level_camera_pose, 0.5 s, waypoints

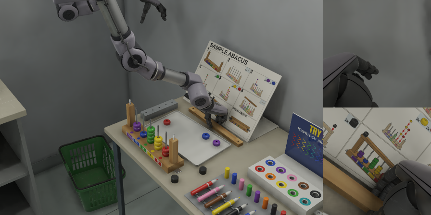R 221 1056 1458, 3 100 2, 81 -3 58, 23, tips 15 29 124, 22 66 125, 5 66 125, -11 40 63, -27 38 57. L -46 783 1965, 0 100 0, -93 0 -36, 96, tips 15 12 123, 26 -105 124, 5 -106 125, -16 -106 122, -40 -102 103. Base. Camera 1073, 0 55 83, 100 0 0
R555764615503600502581497558023t500500500i500500500m500500500r500500500l500500500 L489696741500600500407500464096t500500500i500500500m500500500r500500500l500500500 B500500500

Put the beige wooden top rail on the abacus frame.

R552750613503600502581497558008t502520493i499489497m500491497r500501494l500501496
